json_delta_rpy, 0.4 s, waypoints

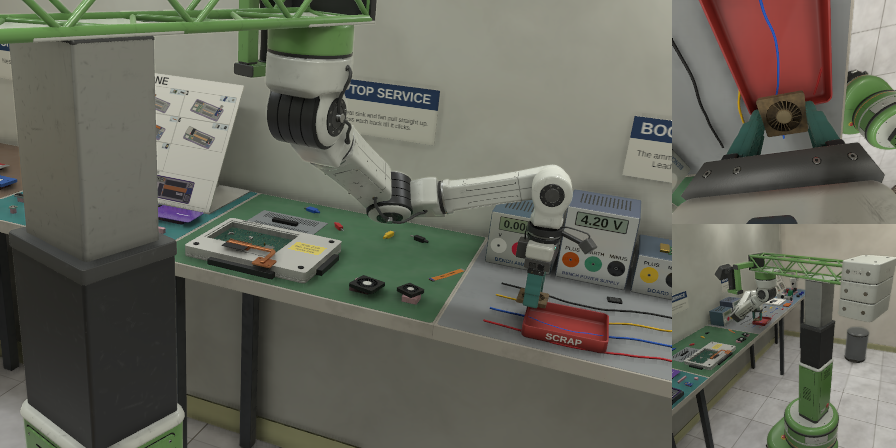R 727 -290 63, -1 0 -100, -96 -29 1, 57. Base. Camera -597 -801 696, 74 58 -35, 63 -77 6

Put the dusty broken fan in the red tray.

{"arm": {"position": {"x": 16.7, "y": -74.2, "z": -12.0}, "rotation": {"roll": -0.4, "pitch": -0.5, "yaw": 0.0}, "grip": 0.51}, "base": {"forward": 0.2, "left": -0.1, "turn_left": 0.0}}
